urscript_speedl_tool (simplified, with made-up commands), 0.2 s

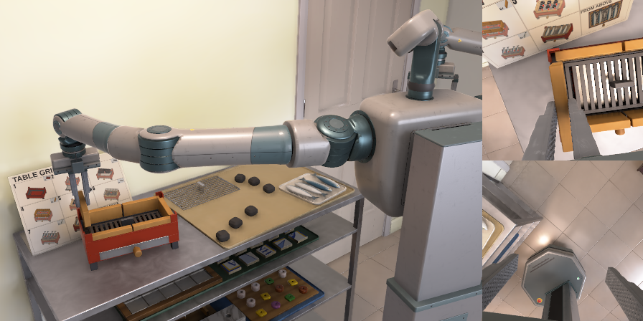R 661 503 1597, 0 100 0, 93 0 -36, 128. L -490 673 1246, -4 100 9, 90 0 43, 17. Base. Camera 873, 0 40 92, 100 1 0

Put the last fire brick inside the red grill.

right: speedl(in_tool([0.000, 0.000, 0.000, 0.00, 0.00, 0.00]), a=5)
right: rq_move(0)
left: speedl(in_tool([-0.001, -0.001, 0.082, -0.01, -0.01, 0.05]), a=5)
left: rq_move(254)
set_base([0.000, 0.000, 0.00])
